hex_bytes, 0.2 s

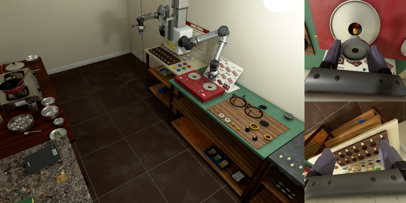R -158 1027 2695, 0 100 0, -25 0 97, 94. L 614 1204 1859, 0 100 0, -53 0 85, 57. Base. Camera 2165, -1 63 78, 100 1 0

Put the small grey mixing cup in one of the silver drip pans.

8008008008008008000007FD7F88B77F47F880073F8017FC800
